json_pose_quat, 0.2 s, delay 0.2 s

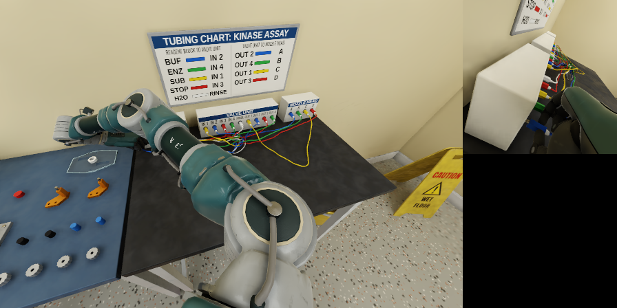R 566 -447 40, -10 -32 -94, -82 -52 26, 1, tips 17 36 106, 18 58 108, 7 45 63, -10 44 55, -22 42 50. Base. Head -72 46. Camera 78 -80 515, 21 -66 -72, -95 -31 0
{"arm": {"position": [0.566, -0.447, 0.040], "rotation": [0.167, 0.870, -0.463, 0.032], "gripper": 0.001, "thumb": [0.017, 0.036, 0.106], "index": [0.018, 0.058, 0.108], "middle": [0.007, 0.045, 0.063], "ring": [-0.010, 0.044, 0.055], "little": [-0.022, 0.042, 0.050]}, "base": [0.000, 0.000, 0.000], "head": [-1.259, 0.803]}

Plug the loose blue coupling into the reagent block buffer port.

{"arm": {"position": [0.566, -0.449, 0.039], "rotation": [0.168, 0.869, -0.464, 0.033], "gripper": 0.000, "thumb": [0.021, 0.056, 0.094], "index": [0.023, 0.040, 0.094], "little": [-0.022, 0.042, 0.051]}}
